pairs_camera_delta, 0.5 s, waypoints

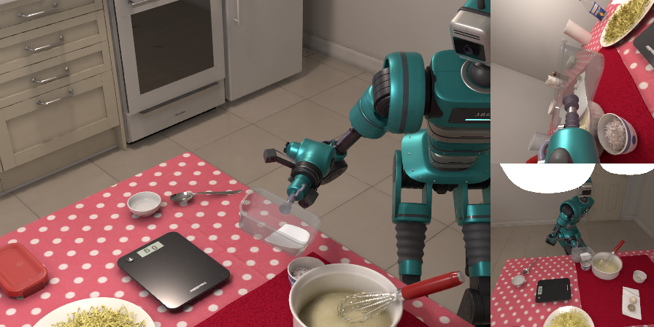R 80 96 1446, -45 59 -67, -53 43 73, 0. Camera 1045, -3 -85 -53

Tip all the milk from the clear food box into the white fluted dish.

position x=+20 y=+41 z=-60 rotation rx=+7.9 ry=-12.5 rz=+5.7
